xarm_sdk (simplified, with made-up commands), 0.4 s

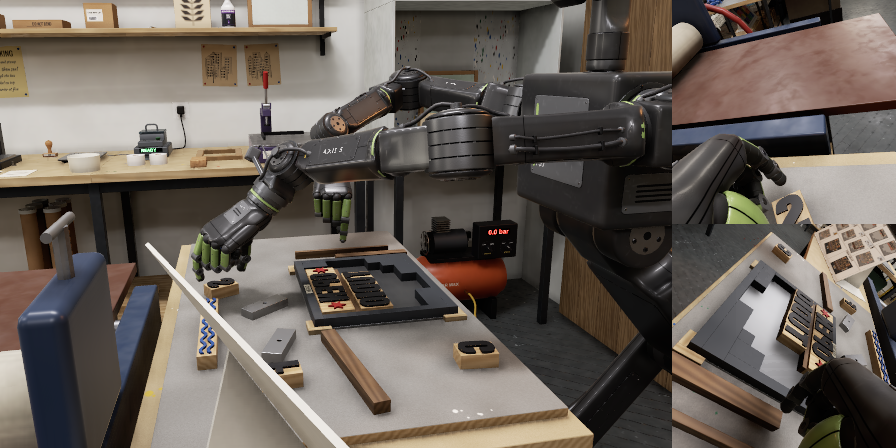R 443 -208 67, 0 2 -100, 11 99 2, 33, tips 15 13 124, 15 80 126, 6 43 74, -10 40 66, -21 39 59. L 685 -53 58, 14 -31 -94, -91 -42 1, 40, tips 15 -9 124, 15 -84 126, 6 -44 74, -10 -40 66, -22 -39 60. Base. Camera 656 906 386, -17 -95 -26, -98 18 -2
right.set_servo_cartesian([443.5, -208.2, 67.2, 178.7, 0.1, 173.5])
right.set_gripper_position(295)
right.move_thumb(15.3, 13.3, 124.4)
right.move_index(15.4, 79.9, 125.6)
right.move_middle(6.4, 43.4, 74.1)
right.move_ring(-9.6, 40.1, 66.2)
right.move_little(-21.4, 39.4, 59.1)
left.set_servo_cartesian([685.1, -53.2, 58.2, 179.6, -19.8, -65.1])
left.set_gripper_position(354)
left.move_thumb(15.0, -8.9, 124.4)
left.move_index(15.3, -84.3, 125.9)
left.move_middle(6.3, -43.5, 74.3)
left.move_ring(-9.9, -40.4, 66.2)
left.move_little(-21.7, -38.9, 59.8)
base.move(0.0, 0.0, 0.0)

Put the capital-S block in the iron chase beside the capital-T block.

right.set_servo_cartesian([443.3, -217.5, 62.3, 180.0, 0.1, 178.5])
right.set_gripper_position(300)
right.move_thumb(15.5, 13.4, 124.4)
right.move_index(15.6, 79.6, 125.6)
right.move_middle(6.4, 43.4, 74.2)
right.move_ring(-9.6, 40.2, 66.3)
right.move_little(-21.3, 39.4, 59.3)
left.set_servo_cartesian([685.1, -52.8, 58.6, 179.6, -19.9, -65.1])
left.set_gripper_position(353)
left.move_thumb(15.1, -8.6, 124.4)
left.move_index(15.3, -84.4, 125.9)
left.move_middle(6.3, -43.5, 74.0)
left.move_ring(-9.9, -40.4, 66.3)
left.move_little(-21.5, -38.9, 59.9)
base.move(0.0, -0.1, 0.0)
